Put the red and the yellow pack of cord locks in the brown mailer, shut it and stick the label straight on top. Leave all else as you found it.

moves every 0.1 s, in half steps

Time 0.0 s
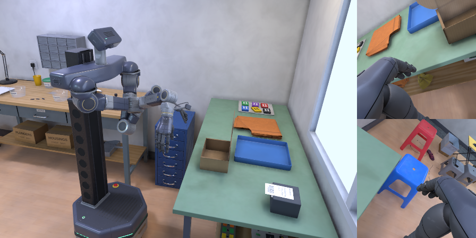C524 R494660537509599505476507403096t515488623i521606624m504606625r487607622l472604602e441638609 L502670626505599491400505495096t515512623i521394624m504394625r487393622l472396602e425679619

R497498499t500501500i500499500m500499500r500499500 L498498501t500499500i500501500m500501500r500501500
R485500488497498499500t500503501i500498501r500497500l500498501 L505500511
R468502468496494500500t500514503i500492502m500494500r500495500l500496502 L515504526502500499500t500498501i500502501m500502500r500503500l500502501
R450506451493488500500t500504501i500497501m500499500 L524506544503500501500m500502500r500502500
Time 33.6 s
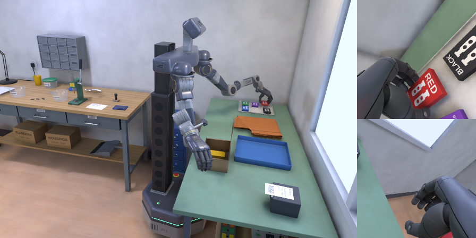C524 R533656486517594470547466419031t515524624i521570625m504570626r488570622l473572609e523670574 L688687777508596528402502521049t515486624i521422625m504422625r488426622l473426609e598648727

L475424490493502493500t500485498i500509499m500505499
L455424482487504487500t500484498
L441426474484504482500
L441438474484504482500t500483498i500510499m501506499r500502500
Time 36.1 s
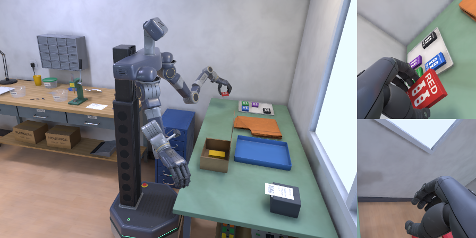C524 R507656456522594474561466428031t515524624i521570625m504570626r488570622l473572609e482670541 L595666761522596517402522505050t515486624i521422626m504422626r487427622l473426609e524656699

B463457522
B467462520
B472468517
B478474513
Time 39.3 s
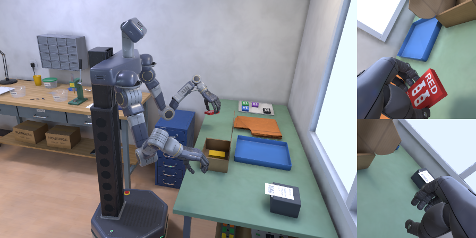C524 R527661488529596504594471519028t515526624i521568625m504568626r488569622l472571609e466671528 L563666661527596499443517580050t515486624i522422626m504422626r487427622l473426609e485670661

R531504552500468500500r500499500 L502500399501532502500
R532504553500468500500 L502498399500532500500
R532504553501470502500 L502498399500532500500
R532504553501468502500 L502500396500532500500
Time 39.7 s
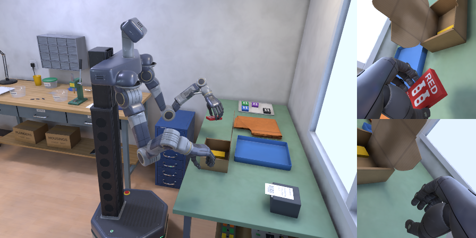C524 R534663500526596511586472542027t515526624i521568625m504568626r488568622l472571609e469671528 L563667638525597494464515592050t515486624i522422626m504422626r487427622l473426609e487669657

R531504552501468502500t500501500l500499500 L502500396500532500500
R531504552500468500500i500499500 L502498399501532502500e528486473
R532504553500470500500 L501498402501532502500
R529504548501472502500 L500500415500528500500
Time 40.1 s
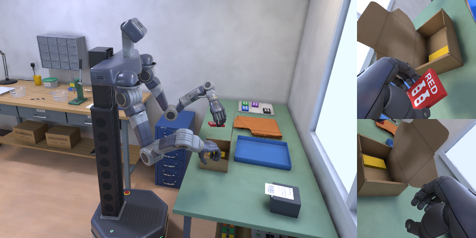C524 R541664512521596517574472561026t515526624i521567625m504568626r488568622l472570610e473669528 L564667615522597489488514598050t515486624i522422626m504422626r487426622l473426609e492666652

R523502540501476502500 L501500435500522500500
R511500524500486500500 L499498465
L497496492499502498500
R498496501 L497498502
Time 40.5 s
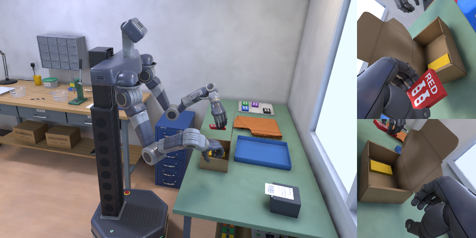C524 R544664516519596519568473568026t515526624i521567625m504568626r488568622l472570610e475668528 L564667608521597488495514599050t515486624i522422626m504422626r487427622l473426609e495664649

hold
hold
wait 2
L498498504
hold
